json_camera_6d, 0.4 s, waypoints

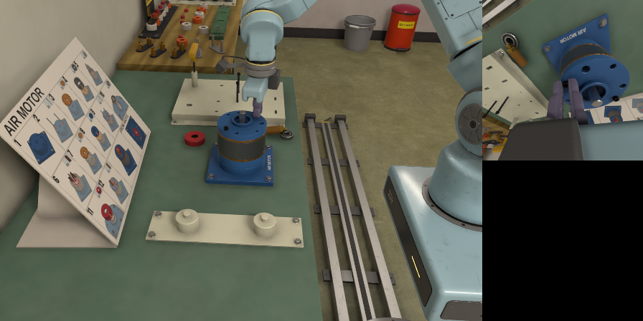R 38 -117 962, -1 82 58, -24 56 -79, 9. Base. Camera 574, 2 -81 -58
{"arm": {"position": [0.038, -0.117, 0.962], "rotation": [0.971, 0.151, -0.188, -0.240, 0.559, -0.794], "gripper": 0.009}, "base": [0.000, 0.000, 0.000]}

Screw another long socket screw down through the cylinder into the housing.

{"arm": {"position": [0.040, -0.116, 0.961], "rotation": [0.847, 0.317, -0.427, -0.532, 0.482, -0.696], "gripper": 0.000}, "base": [0.000, 0.000, 0.000]}
